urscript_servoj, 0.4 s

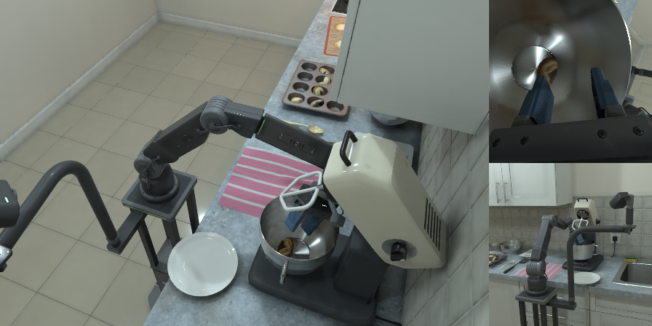R joints -6 39 70 -31 95 -121, 488 -88 182, -31 -55 -78, -66 -47 59, 49. Camera 551 -638 996, -25 63 -73, 93 36 0
servoj([-0.0982, 0.6856, 1.2214, -0.5400, 1.6600, -2.1083])
rq_move(123)

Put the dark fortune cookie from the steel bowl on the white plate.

servoj([-0.0369, 0.6791, 1.2891, -0.4031, 1.5445, -1.8516])
